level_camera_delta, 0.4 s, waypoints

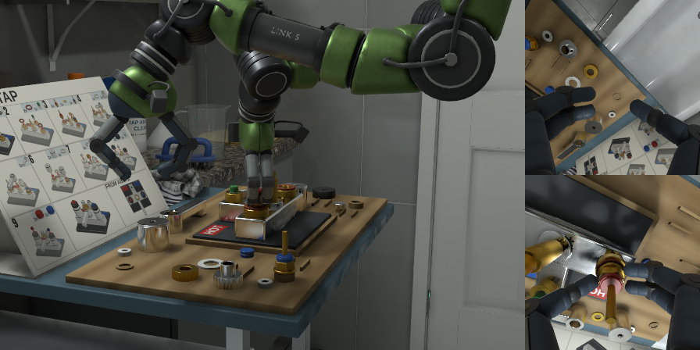R -10 295 1180, 0 100 -1, 14 -1 -99, 28, tips 0 -25 129, 12 21 130, -12 21 130. L -159 215 989, 0 100 0, -94 0 -33, 38, tips 0 28 129, 12 -27 131, -12 -27 131. Base. Camera 379, 0 21 98, 100 0 0

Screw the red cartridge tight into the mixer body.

R501500501501377501499t500502501i500499501m500499501 L500500500500500500501t500500500i500500500m500499500 B500500500
